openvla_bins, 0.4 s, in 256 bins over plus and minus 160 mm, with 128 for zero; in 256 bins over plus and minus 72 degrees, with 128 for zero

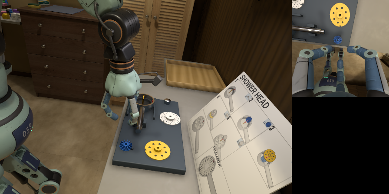R -59 55 588, 0 84 55, -46 48 -74, 44, tips 0 -33 145, 25 14 145, -25 14 145. Base. Camera 521, 12 -85 -52

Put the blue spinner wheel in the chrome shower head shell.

129 167 164 124 127 138 96 128 128 128 128 128 128 128 128 128 128 128 128
